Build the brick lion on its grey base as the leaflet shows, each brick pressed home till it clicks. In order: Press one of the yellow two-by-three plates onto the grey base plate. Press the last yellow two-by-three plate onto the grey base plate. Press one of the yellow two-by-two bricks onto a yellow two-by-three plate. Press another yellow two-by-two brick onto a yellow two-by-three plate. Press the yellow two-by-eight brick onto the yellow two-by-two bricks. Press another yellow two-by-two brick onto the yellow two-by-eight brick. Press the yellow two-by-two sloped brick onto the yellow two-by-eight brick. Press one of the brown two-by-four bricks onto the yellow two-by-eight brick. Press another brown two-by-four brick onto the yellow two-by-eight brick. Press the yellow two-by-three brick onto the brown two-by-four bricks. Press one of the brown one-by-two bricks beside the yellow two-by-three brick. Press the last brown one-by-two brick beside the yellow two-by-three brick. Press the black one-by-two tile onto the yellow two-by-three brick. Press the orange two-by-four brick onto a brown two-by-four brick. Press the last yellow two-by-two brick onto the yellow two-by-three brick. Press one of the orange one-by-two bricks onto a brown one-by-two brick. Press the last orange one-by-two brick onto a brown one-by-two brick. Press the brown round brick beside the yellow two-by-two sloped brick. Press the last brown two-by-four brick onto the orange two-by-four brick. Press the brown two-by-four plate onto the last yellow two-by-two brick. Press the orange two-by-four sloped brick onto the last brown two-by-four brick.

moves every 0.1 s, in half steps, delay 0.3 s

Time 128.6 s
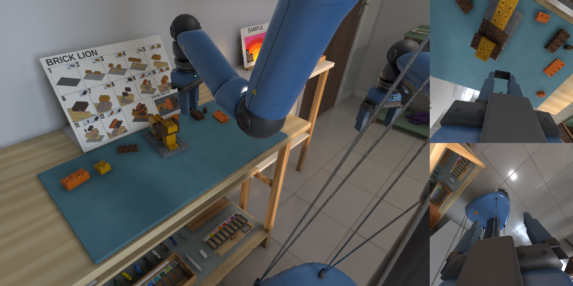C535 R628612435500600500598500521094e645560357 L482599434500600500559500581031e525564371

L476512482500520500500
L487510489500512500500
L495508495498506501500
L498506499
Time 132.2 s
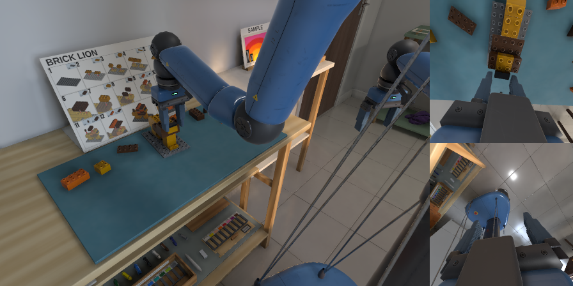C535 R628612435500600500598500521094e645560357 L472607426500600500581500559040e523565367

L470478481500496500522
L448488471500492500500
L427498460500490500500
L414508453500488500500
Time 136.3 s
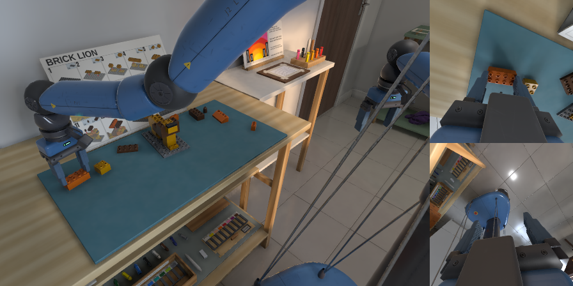C535 R628612435500600500598500521094e645560357 L408625390500600500559500581056e483547367

L527448524500504500500
L544444538500508500500
L558446552500510500500
L568450564499510498500
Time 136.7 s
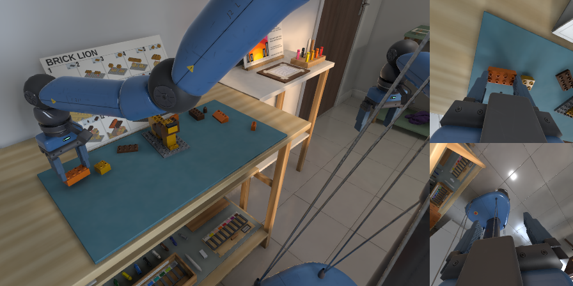C535 R628612435501600500598499521094e645560357 L409620391500600500559500581056e485548367

L573456569499512498500
L573462569499512498500
L575468569499512498500
L575472569500512500500
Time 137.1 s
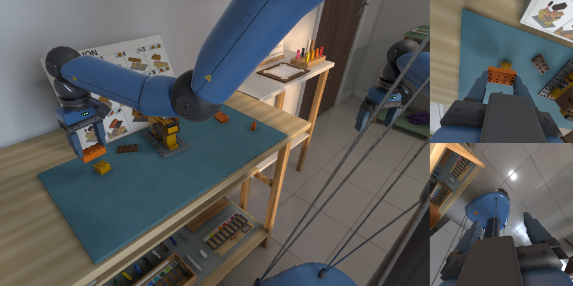C535 R628612435500600500598500521094e645560357 L421608402499600500565500576056e495554369

L575478569500512500500
L573482569499512498500
L573490567501512498500
L568496566502512499500
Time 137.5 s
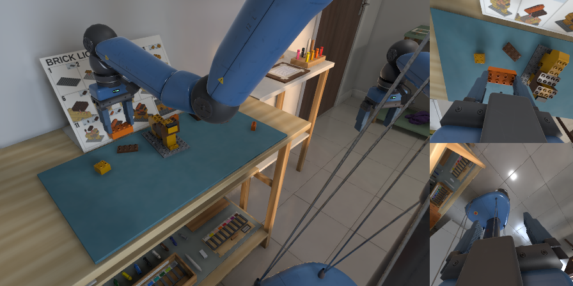C535 R628612435501600500598499521094e645560357 L438600417499600500572501570056e503557374

L559504556500510500500
L547508543500508500500
L531510529
L517510516501504498500
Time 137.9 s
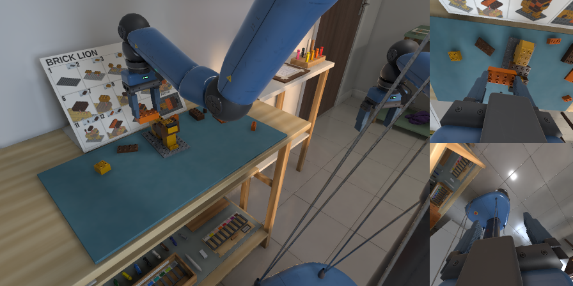C535 R628612435500600500598500521094e645560357 L452598430500600500577500564056e509558378

L506508507
L502506501500500500500
hold
hold
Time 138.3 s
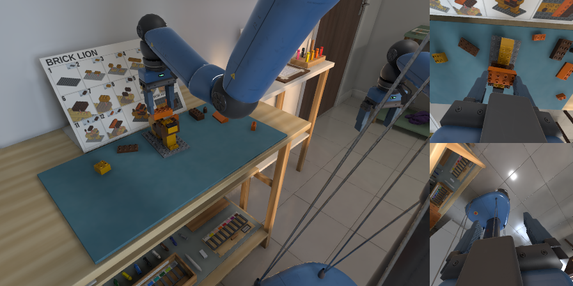C535 R628612435500600500598500521094e645560357 L461600439500600500580500559056e512559380

hold
hold
hold
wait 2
L499504498
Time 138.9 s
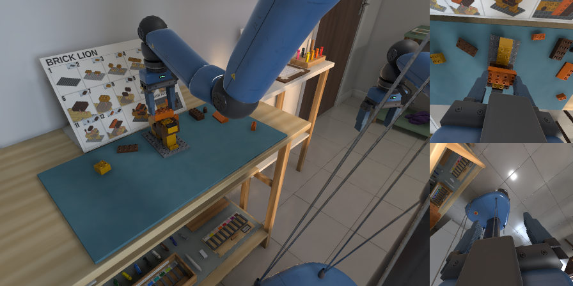C535 R628612435500600500598500521094e645560357 L462601440500600500581500559056e512559380

L498508499
L500512500
L500514500
L501514498
L501510498
L501508498
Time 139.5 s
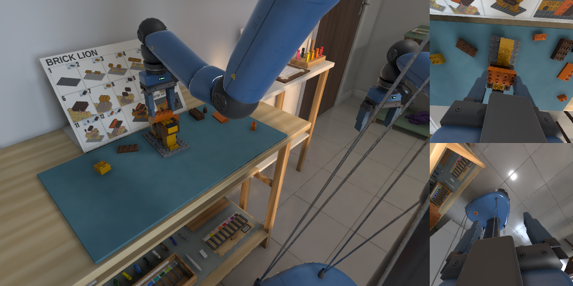C535 R628612435500600500598500521094e645560357 L461603439500600500580500559056e513559380

L502506499
L500504500
L500506500
L500510500
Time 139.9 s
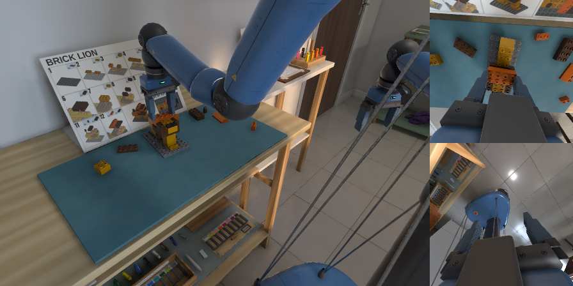C535 R628612435500600500598500521094e645560357 L461605439500600500581500559056e513559379

L501516498
L501522498499500498500
L501528496497500497500
L503534495
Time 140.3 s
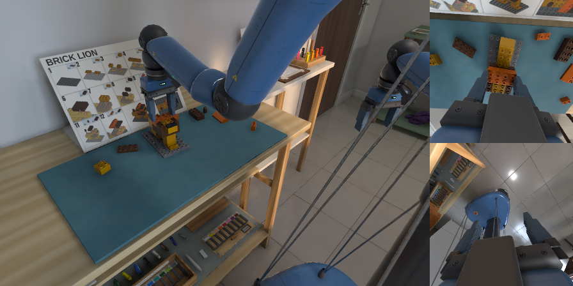C535 R628612435500600500598500521094e645560357 L462606439500600500580500559056e513559379

L502536493
L502538493
hold
hold
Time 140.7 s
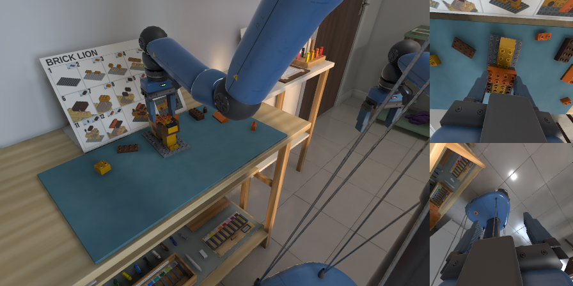C535 R629612435500600500598500521094e645560357 L462607439500600500580500559056e513559379

L501518498
L500504500498500499510
L500500500500500500509
L500500500500500500500
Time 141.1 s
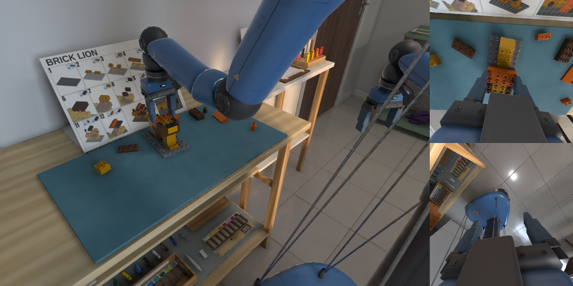C535 R629612435500600500598500521094e645560357 L462607439500600501580500559056e513559379

hold
L502496499
L500490500
L500484500
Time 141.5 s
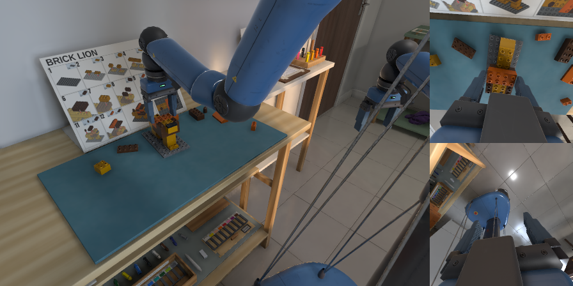C535 R628612435501600500598499521094e645560357 L461607439500600500580500559066e513560379

L495482497
L489482491500498500480
L474484474500494500500
L457490458500490500500
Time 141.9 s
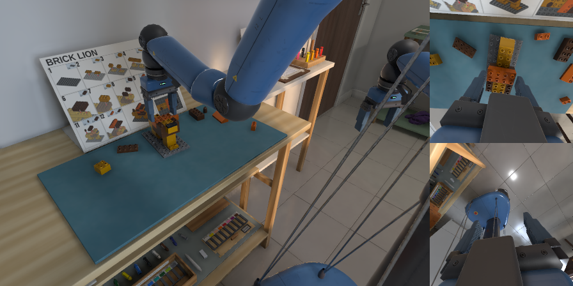C535 R628612435500600500598500521094e645560357 L462605439500600500580500559065e513559379

L441498446500486500500
L430508436500484500500
L427520431500484500500
L427528431500484500500
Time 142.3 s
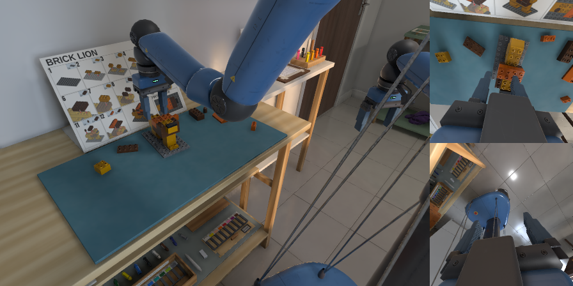C535 R628612435500600500598500521094e645560357 L456602434500600500578500563045e511559378

L427536431500484500500
L427540433498484501500
L435542439499486502500
L444542449501488502500
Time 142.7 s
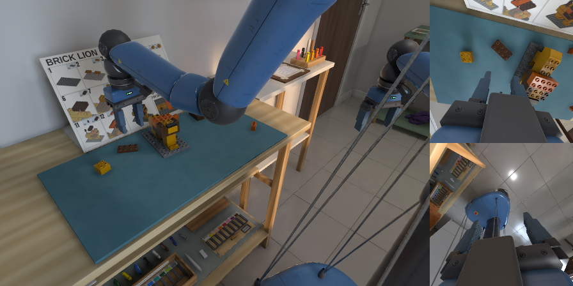C535 R628612435500600500598500521094e645560357 L440606419501600500569499572045e505558373

L461538463500492500500
L477532477498494501500
L489522491
L498512499501500502500
